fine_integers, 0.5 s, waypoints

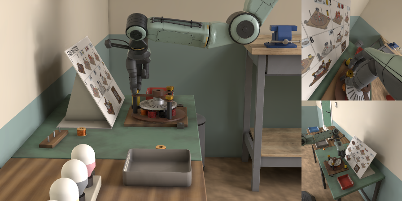R 651 -89 114, 0 0 -100, -1 -100 0, 34, tips 19 30 149, 31 82 150, 8 83 150, -14 49 80. Base. Camera 529 1663 511, 4 -97 -25, -100 -4 -1
65113,-8906,11426,31404,-181,-2,3351,1943,2985,14897,3069,8239,14996,796,8252,14988,-1353,4879,7967,0,0,0

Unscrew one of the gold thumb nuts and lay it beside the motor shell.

65089,-8916,11400,31425,-188,61,1853,1960,3451,14806,3070,7272,15000,794,7281,14990,-1351,4861,7943,7,0,9
